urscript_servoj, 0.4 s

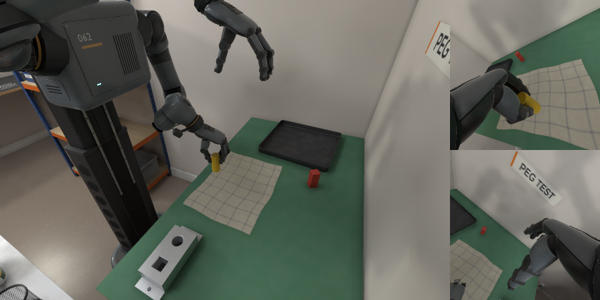R joints 91 49 -58 105 -112 94 -108, 505 17 461, 0 0 -100, 100 0 0, 96, tips 17 -13 122, 29 106 123, 6 107 125, -18 107 121. L joints -3 22 -57 122 -27 -95 81, 387 72 128, 1 -2 -100, -90 -43 0, 20, tips 17 -26 123, 25 -64 125, 6 -62 125, -13 -55 121. Torso joints 783. Base. Camera 681 -459 593, -36 74 -58, 91 41 -4
servoj([1.5825, 0.8489, -1.0209, 1.8326, -1.9598, 1.6389, -1.8816]) # right
rq_move(0) # right
set_thumb([0.017, -0.013, 0.122]) # right
set_index([0.029, 0.106, 0.123]) # right
set_middle([0.006, 0.107, 0.125]) # right
set_ring([-0.018, 0.107, 0.121]) # right
servoj([-0.0484, 0.3862, -0.9950, 2.1213, -0.4743, -1.6623, 1.4065]) # left
rq_move(201) # left
set_thumb([0.017, -0.026, 0.123]) # left
set_index([0.025, -0.064, 0.125]) # left
set_middle([0.006, -0.062, 0.125]) # left
set_ring([-0.013, -0.055, 0.121]) # left
set_torso([0.783])
set_base([0.000, 0.000, 0.0000])

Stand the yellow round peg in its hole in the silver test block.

servoj([1.5820, 0.8498, -1.0203, 1.8334, -1.9593, 1.6383, -1.8815]) # right
servoj([0.0976, 0.2125, -1.1375, 1.9558, -0.4601, -1.6549, 1.3462]) # left
rq_move(241) # left
set_thumb([0.023, -0.062, 0.108]) # left
set_index([0.023, -0.040, 0.116]) # left
set_middle([0.006, -0.050, 0.119]) # left
set_base([0.000, 0.000, 0.0001])
